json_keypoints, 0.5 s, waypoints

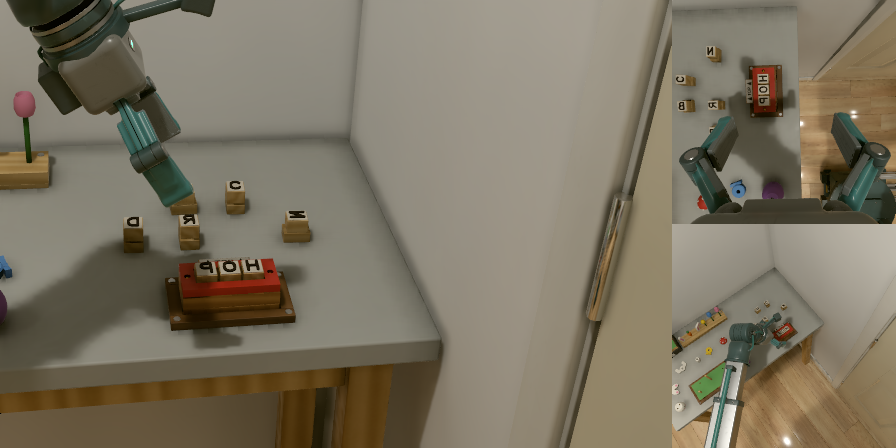R 653 483 174, 50 0 -87, 0 -100 1, 96. Camera 587 -300 605, 22 82 -52, 97 -21 7
{"arm": {"points": [593.0, 483.6, 277.4, 653.0, 540.9, 173.2, 653.2, 425.2, 174.0]}}

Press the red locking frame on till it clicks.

{"done": true}
